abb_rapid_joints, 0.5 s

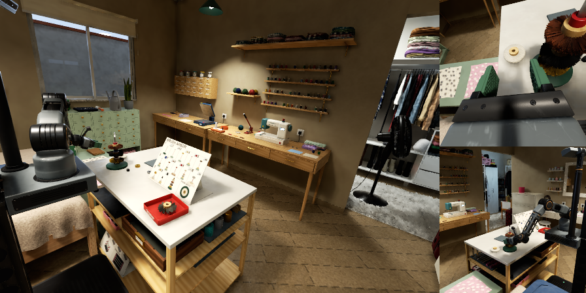R joints -74 63 82 -93 62 -37, 374 506 936, 93 5 -37, 6 -100 0, 60. Torso joints 590. Base. Camera -70 -1037 1428, 72 62 -31, 67 -74 8
MoveAbsJ [-74.3,63.2,82.4,-92.7,61.5,-37.3], vmax, fine, tool0;
g_MoveTo 60.0;
Set_torso [589.8];
Set_base [0.0,0.0,0.0];

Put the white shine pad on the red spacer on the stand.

MoveAbsJ [-63.7,77.9,63.8,-103.1,52.8,-40.0], vmax, fine, tool0;
